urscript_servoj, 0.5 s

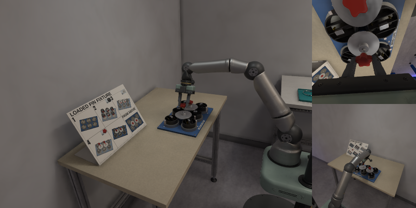R joints 13 29 18 70 13 82 -88, 615 57 127, 1 36 -93, -100 2 0, 40. Torso joints 357. Base. Camera 162 1132 699, 47 -77 -43, -87 -48 -8
servoj([0.2347, 0.5015, 0.3098, 1.2147, 0.2243, 1.4245, -1.5401])
rq_move(163)
set_torso([0.357])
set_base([0.000, 0.000, 0.0000])

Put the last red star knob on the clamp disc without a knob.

servoj([0.2364, 0.5041, 0.3126, 1.2473, 0.2256, 1.3936, -1.5545])
rq_move(186)
